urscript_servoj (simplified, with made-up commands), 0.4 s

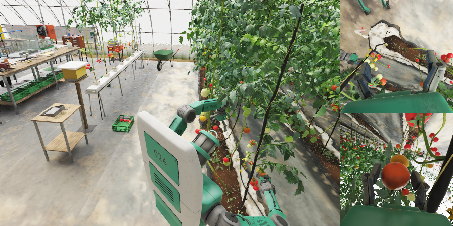R joints 64 24 102 64 -145 -6 34, 780 -98 835, 78 57 -25, -59 81 1, 72. L joints 148 -2 4 63 0 -84 4, 584 252 1175, 0 0 -100, 0 100 0, 116. Torso joints 255. Base. Camera -558 -581 2020, 54 70 -47, 79 -61 2
right: servoj([1.1199, 0.4169, 1.7756, 1.1160, -2.5227, -0.1035, 0.5905])
right: rq_move(98)
left: servoj([2.5763, -0.0307, 0.0612, 1.1018, -0.0077, -1.4706, 0.0690])
left: rq_move(0)
set_torso([0.255])
set_base([0.000, 0.000, 0.0000])

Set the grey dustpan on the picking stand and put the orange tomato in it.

right: servoj([1.1294, 0.4026, 1.7607, 1.0873, -2.4738, -0.0883, 0.5504])
set_base([0.000, 0.000, 0.0001])
